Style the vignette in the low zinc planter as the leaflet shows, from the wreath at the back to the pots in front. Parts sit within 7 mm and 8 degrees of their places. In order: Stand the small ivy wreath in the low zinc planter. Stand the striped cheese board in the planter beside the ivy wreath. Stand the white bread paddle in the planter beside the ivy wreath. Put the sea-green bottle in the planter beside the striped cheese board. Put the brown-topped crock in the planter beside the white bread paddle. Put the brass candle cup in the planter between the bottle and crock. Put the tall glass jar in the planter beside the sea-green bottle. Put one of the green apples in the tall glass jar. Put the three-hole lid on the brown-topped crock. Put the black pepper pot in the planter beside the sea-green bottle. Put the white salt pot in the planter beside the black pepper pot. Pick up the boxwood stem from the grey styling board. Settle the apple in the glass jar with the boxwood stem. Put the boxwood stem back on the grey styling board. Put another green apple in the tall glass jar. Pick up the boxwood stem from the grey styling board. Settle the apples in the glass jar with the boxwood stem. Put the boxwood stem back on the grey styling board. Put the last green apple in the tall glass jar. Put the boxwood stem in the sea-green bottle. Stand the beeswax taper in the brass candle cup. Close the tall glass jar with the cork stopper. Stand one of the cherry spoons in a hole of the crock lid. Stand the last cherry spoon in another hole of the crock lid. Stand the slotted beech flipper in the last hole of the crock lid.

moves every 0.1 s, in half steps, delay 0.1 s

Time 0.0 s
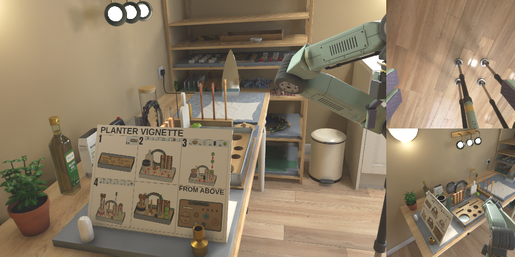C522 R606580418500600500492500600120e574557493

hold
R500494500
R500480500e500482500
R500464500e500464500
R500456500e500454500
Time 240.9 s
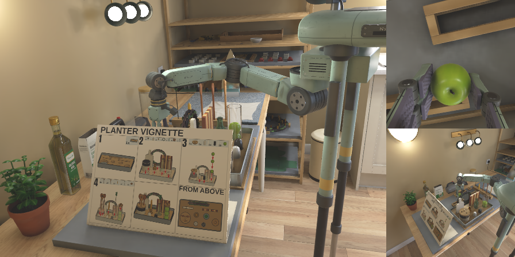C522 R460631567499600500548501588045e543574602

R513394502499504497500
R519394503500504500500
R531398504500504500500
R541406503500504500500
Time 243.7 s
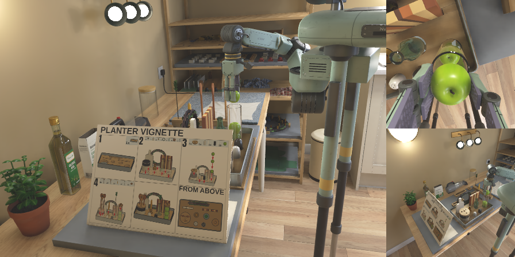C522 R538594575500600500558500581045e613560618

hold
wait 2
R498508499
R497516498
R497524498
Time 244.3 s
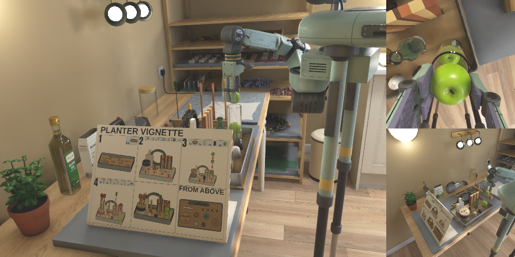C522 R538595575500600500558500581045e613560618

R499526497
R499522497
R500516500
R500510500
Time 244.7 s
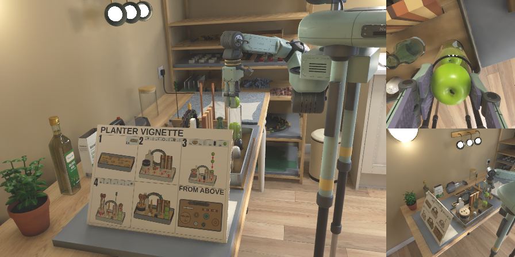C522 R538600574500600500558500581045e613562619

hold
R500500500
hold
R500500500500502500523
R500500500
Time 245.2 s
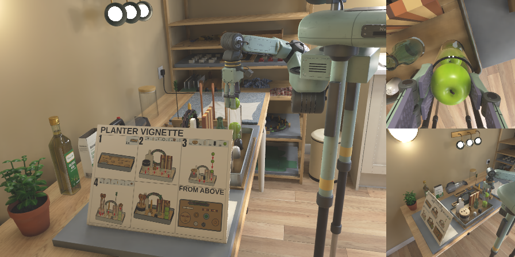C522 R538601574500600500558500581045e613563619

R500500500500500500500
hold
hold
hold
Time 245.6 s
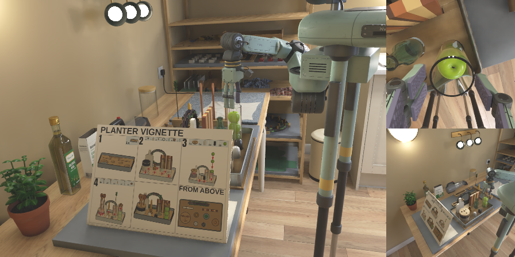C522 R538601574500600500559500581068e613563619

hold
hold
hold
R500488500
R499476502500500500487
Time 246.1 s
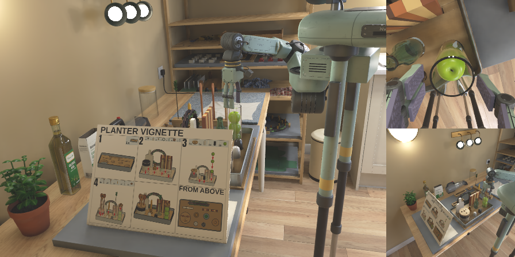C522 R538601574500600500559500581069e613563619

R493462510e497480493
R482456519e493476493
R465454539501498503500
R447458558502498504500
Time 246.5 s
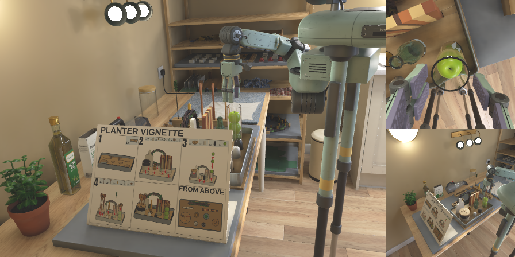C522 R536594576500600500559500581056e612560618

R435466572504498505500
R429472578506498506500
R426476583506496506500e457492500
R426478583506496506500
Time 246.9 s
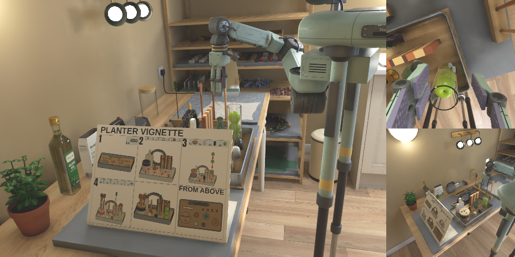C522 R523586590497600501557501582056e604558618

R429478578506498506500
R433478573506498506500
R433476573506496506500
R432476575506496506500
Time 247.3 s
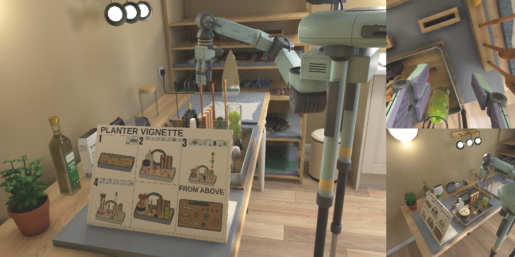C522 R508581607493600503556501583056e594557617

R429476578506498506500
R427478581507498507500
R423480584507496507500
R423484584506496509500
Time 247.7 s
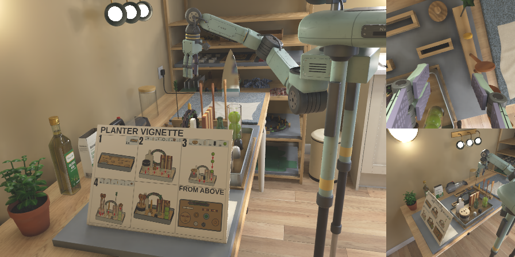C522 R494576622490599505554501584056e581555614

R430492576
R438498569506498506500
R451510552
R466520537
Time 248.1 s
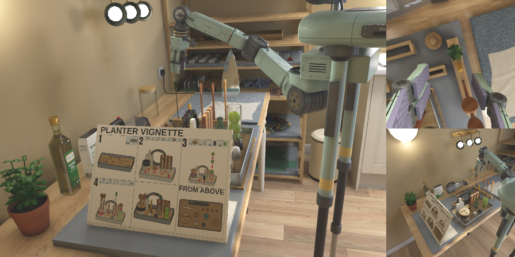C522 R479574639486599507552502586056e564553608

R479522524
R489518509
R496510502
R499504502
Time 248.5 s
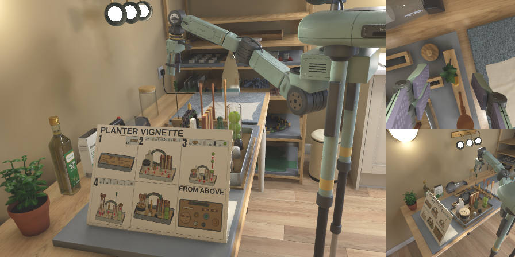C522 R474578644485599508551501586056e558555606

hold
hold
hold
R499508497
R498518496
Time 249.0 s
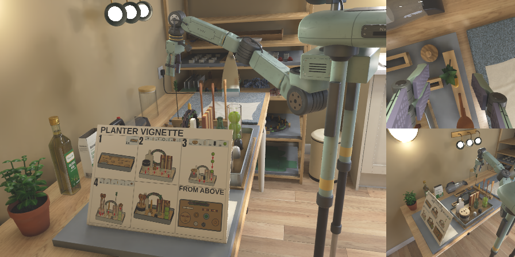C522 R474578644485598509552501586056e558555606

R498530496
R497540498
R498550499
R500552500
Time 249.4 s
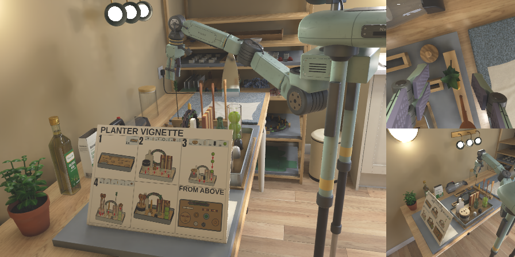C522 R473584643485598509551500586056e560558608

R500548500
R500540500
R500526500
R500516500
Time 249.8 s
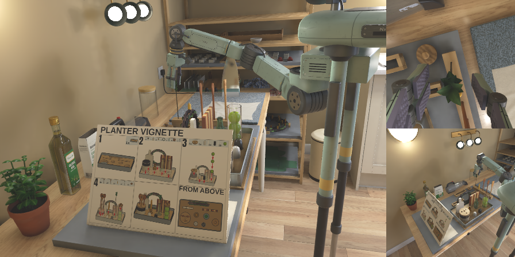C522 R473594643485598509552500586056e563564612

R500508500
hold
hold
R500498500500500500460
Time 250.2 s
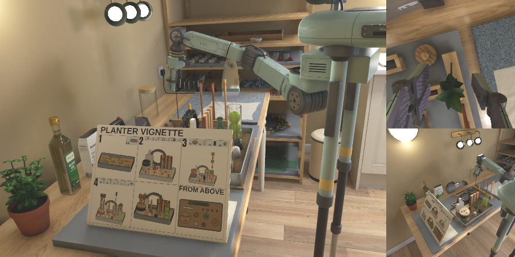C522 R473596643485598509552500586056e564565613

R500498500500500500460
R500500500500500500460
R500500500500500500461
hold
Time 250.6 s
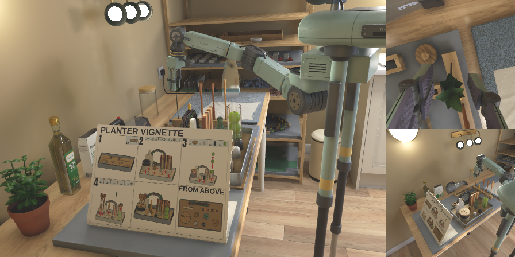C522 R473596643485598509551501586041e564565612

hold
hold
hold
hold
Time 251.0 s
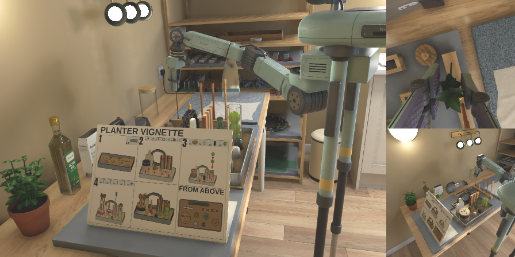C522 R473596643485598509552501586027e564565612

hold
hold
hold
R500490500
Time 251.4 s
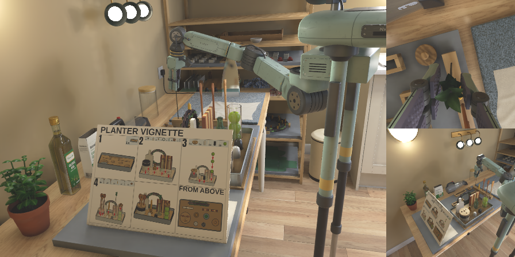C522 R473596643485598509552500586026e564565612

R500478500
R501462498
R501452498
R501448498
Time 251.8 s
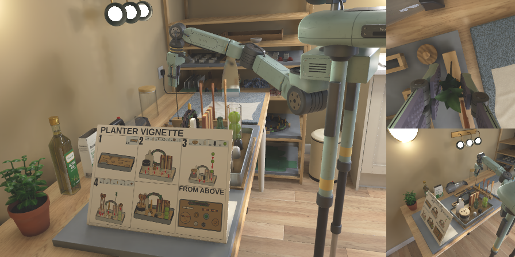C522 R473590643485598508552501586026e563562611

R502444497
R512444486
R525444473
R543448454
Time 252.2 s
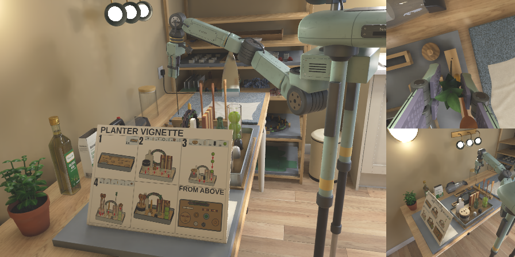C522 R475579641485598509552501586026e561556608

R556454437500500500500
R566460426
R570466424
R571472422
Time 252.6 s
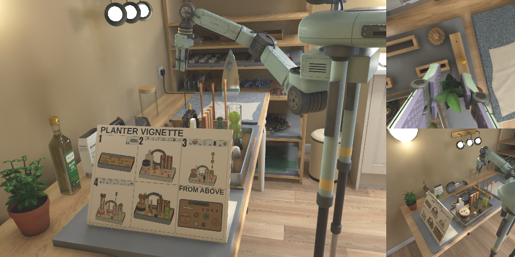C522 R487569628484598510552500586026e574552611

R572474423
R576476425
R576476428
R577478431
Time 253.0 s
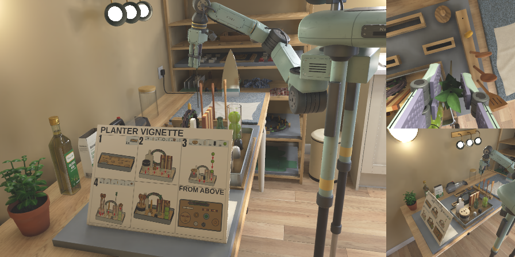C522 R502564612484598510552500586026e589549613

R577478431
R567478424
R555478414
R537476404
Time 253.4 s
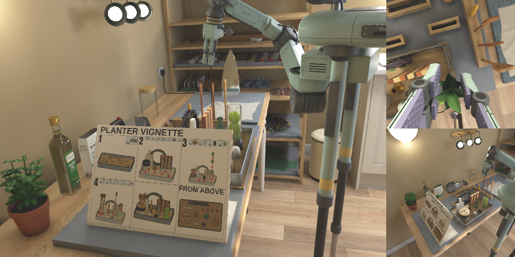C522 R518559597484598510552500586026e601547613

R521474399
R506474396
R497478400
R495482410
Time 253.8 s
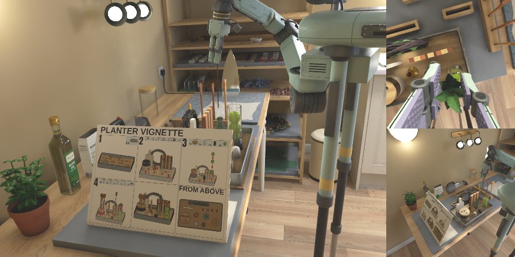C522 R522554576484598510552500586026e600540609

R497484421e466474480
R498488438e461490491
R496494452e462498496
R497500469e472502498
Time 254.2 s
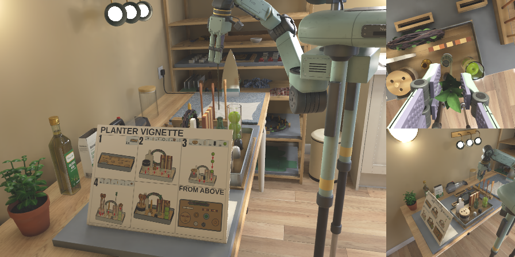C522 R521551560485598509552500586026e593534604

R498502482
R500502493
hold
hold
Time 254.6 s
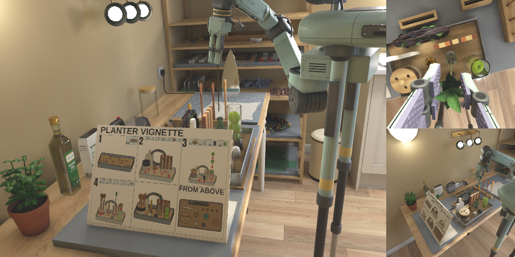C522 R521551557485598509552500586026e589534604

R500500500
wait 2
R500510500
R501520498
R503530499
R501536498
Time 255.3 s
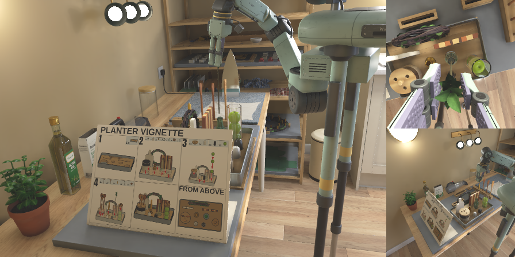C522 R521554557485598509551500586026e590535605

R500540500501500498500
R498544499
R497558498
R497574498501500498500
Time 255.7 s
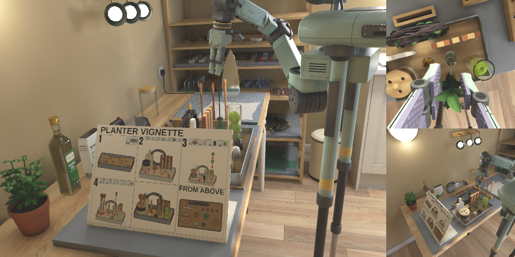C522 R521563556485598510551499586026e590538607

R497584498
R497586498501500498500e502526516
R497582498501500498500e501522513
R498570496
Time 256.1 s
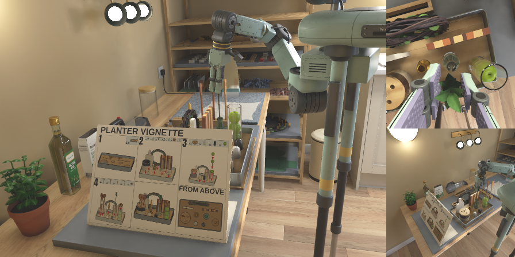C522 R520581556487599511552497586026e590544611

R498558496
R498544499501498498500
R500530500
R498518499500500500500
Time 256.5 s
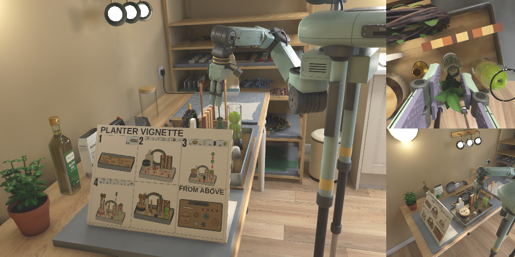C522 R520592556488599511551496586026e589548613

hold
hold
R500502500500500500521
hold
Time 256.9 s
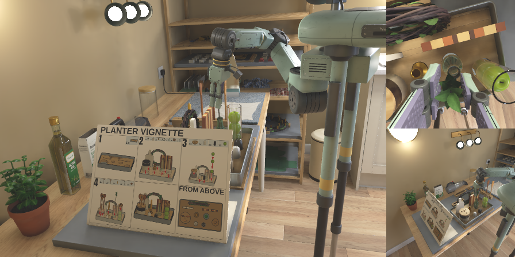C522 R519594555488599512551496586026e588549613

hold
hold
hold
hold
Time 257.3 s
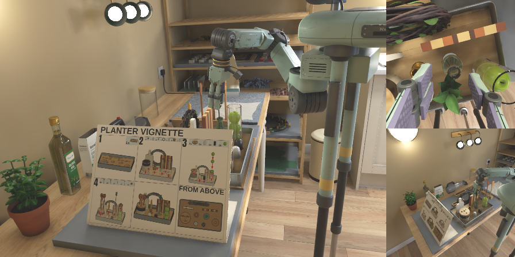C522 R519594555488599512551496586047e588549613

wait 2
R500490500
R500474500
R500452500
R500436500
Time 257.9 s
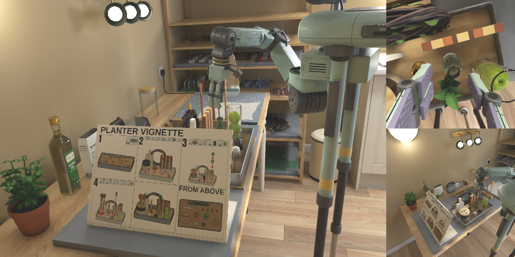C522 R520592555488599511551496586047e588548613

R500434500
R498438503500500500493
R496448514500502500500e505480489
R490462529500506500500e508486491
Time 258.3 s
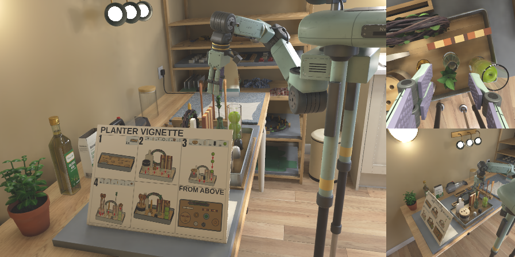C522 R519578556488599511551497586047e588544610

R482476553499516497500
R472484575498524496500
R469496587497530498500
R467502593498536499500
